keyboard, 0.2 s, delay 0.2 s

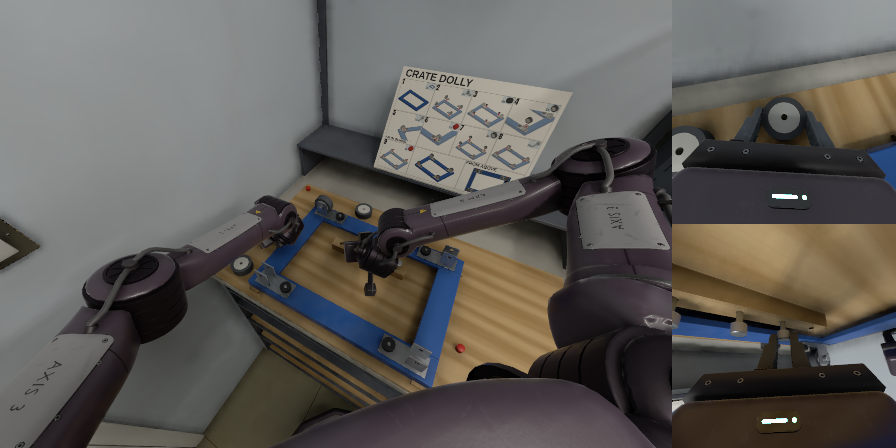R 69 571 439, -8 71 70, -99 0 -11, 16. L -221 613 517, -48 71 52, 73 0 68, 59. Base. Camera 642, 0 74 67, 100 0 0

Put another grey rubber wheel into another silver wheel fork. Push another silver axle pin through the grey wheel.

R> r13 x16 L> r16 x10
